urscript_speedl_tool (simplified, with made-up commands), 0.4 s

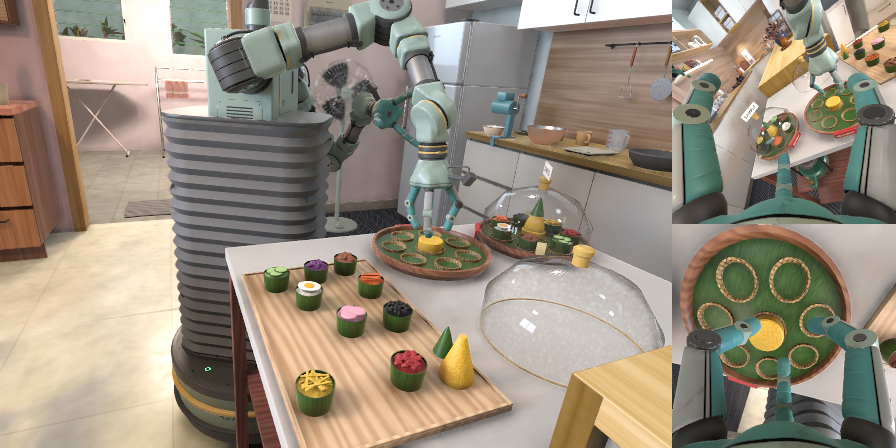R 226 306 842, 9 99 -7, -98 8 -17, 61, tips 0 -39 147, 34 19 147, -34 19 147. L 198 112 1153, 40 7 -91, -91 11 -39, 142, tips 0 82 147, 71 -41 147, -71 -41 147. Base. Camera 1110, 2 35 94, 100 -5 0

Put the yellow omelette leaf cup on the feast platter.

right: speedl(in_tool([0.184, 0.143, 0.006, 0.35, 0.51, -0.05]), a=5)
right: rq_move(154)
right: set_thumb([0.000, 0.005, 0.000])
right: set_index([-0.003, 0.001, 0.000])
right: set_middle([0.003, -0.001, 0.000])
left: speedl(in_tool([0.000, 0.001, 0.001, 0.00, 0.00, 0.00]), a=5)
left: rq_move(0)
left: set_thumb([0.000, 0.000, 0.000])
left: set_index([0.000, 0.000, 0.000])
left: set_middle([0.000, 0.000, 0.000])
set_base([0.000, 0.000, 0.000])
